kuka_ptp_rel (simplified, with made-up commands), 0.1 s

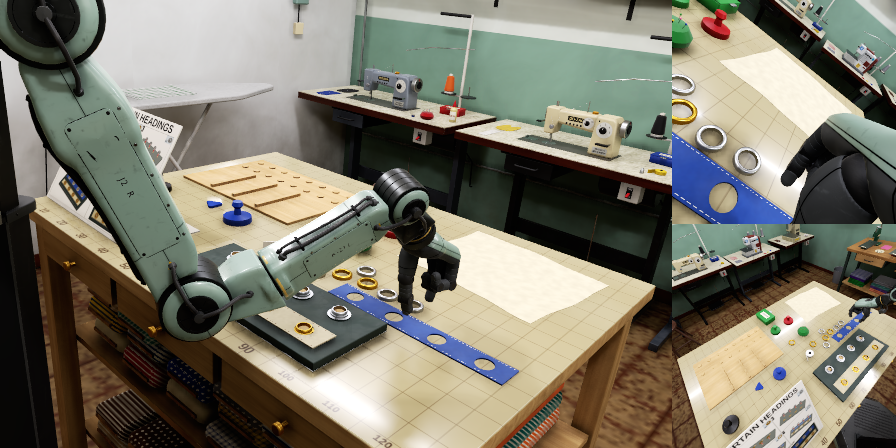R joints -34 16 103 15 -85 -22, 513 378 62, 0 0 -100, 51 86 0, 30, tips 19 22 149, 19 91 150, 8 52 90, -13 49 80. Torso joints 704. Base. Camera 540 -622 595, -18 91 -37, 97 22 7

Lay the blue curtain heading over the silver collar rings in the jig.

PTP_REL {A1 -0.45, A2 -0.65, A3 -1.19, A4 -0.87, A5 1.99, A6 0.14}
GRIP(30.1)
